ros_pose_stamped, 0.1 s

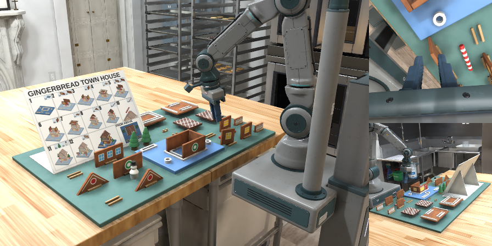R 360 74 1046, -11 -18 -98, 91 -41 -3, 22. Base. Camera -483 1089 1547, 66 -66 -37, -71 -71 0
pose: {position: {x: 0.3601, y: 0.0744, z: 1.0458}, orientation: {x: 0.836, y: 0.539, z: -0.095, w: 0.043}}
gripper: {position: 0.0220}
base: {forward: 0.0000, left: 0.0000, turn_left: 0.000}

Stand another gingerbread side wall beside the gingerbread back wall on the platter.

pose: {position: {x: 0.3549, y: 0.0426, z: 1.0384}, orientation: {x: 0.782, y: 0.622, z: -0.018, w: -0.026}}
base: {forward: 0.0001, left: 0.0000, turn_left: 0.000}
